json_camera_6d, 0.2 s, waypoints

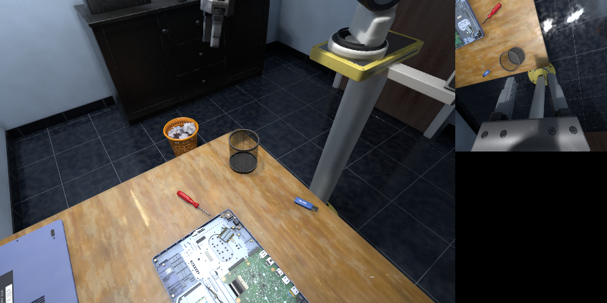R -38 -259 572, -14 82 55, -39 -56 73, 42. Camera 551, -2 -69 -72
{"arm": {"position": [-0.038, -0.259, 0.572], "rotation": [-0.909, 0.118, -0.399, -0.393, -0.557, 0.732], "gripper": 0.042}}

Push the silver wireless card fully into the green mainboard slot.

{"arm": {"position": [-0.033, -0.163, 0.559], "rotation": [-0.861, 0.047, -0.506, -0.485, -0.378, 0.789], "gripper": 0.042}}
